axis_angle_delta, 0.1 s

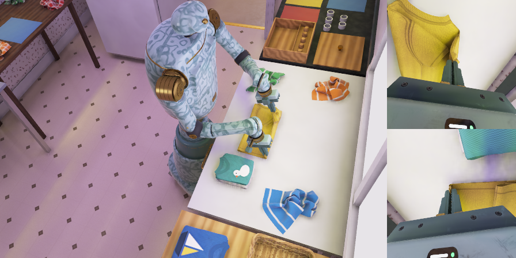R 464 -162 833, 35 0 -94, -94 1 -35, 4. L 442 79 891, 36 -1 -93, 93 1 36, 2. Base. Camera 620 -1105 2279, -30 54 -79, 93 36 -11

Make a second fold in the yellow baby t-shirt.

right position: -0.4 0.0 -0.1; rotation: -0.01 -1.00 0.00 2.5; gripper: 0.5
left position: -1.5 0.0 -0.8; rotation: 0.17 -0.99 0.00 2.2; gripper: 0.5
base: 0.0 0.0 0.0
